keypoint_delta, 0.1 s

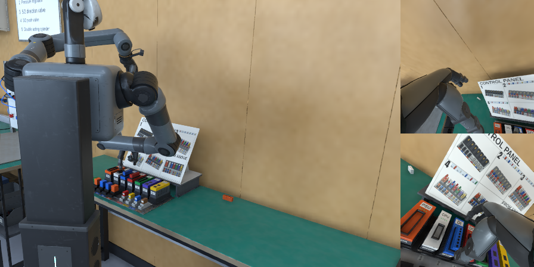R -345 556 1513, -1 100 0, 72 1 70, 49, tips 16 1 123, 27 89 125, 6 44 71, -13 40 64. L -344 143 1611, 0 100 0, -4 0 -100, 96, tips 17 13 122, 29 -106 123, 6 -107 125, -18 -107 121. Base. Camera 694, 1 24 97, 100 -4 0

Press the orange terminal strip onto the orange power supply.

R500498500503500504497500497t501500500i500500500m500500502r500500503 L500500500
